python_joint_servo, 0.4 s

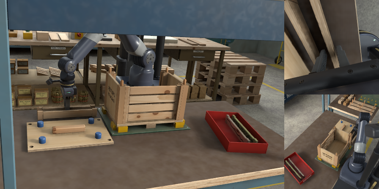R joints 68 52 82 0 47 -158, 246 -454 23, 0 1 -100, -100 -1 0, 28. Torso joints 481. Base. Camera 1649 -642 635, -87 36 -34, 35 93 10
arm.servo_j([1.183, 0.899, 1.425, 0.006, 0.823, -2.766])
arm.gripper.move(0.028)
torso.move(0.481)
base.move(0.000, 0.000, 0.000)

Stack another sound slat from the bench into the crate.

arm.servo_j([1.183, 0.917, 1.424, 0.006, 0.802, -2.766])
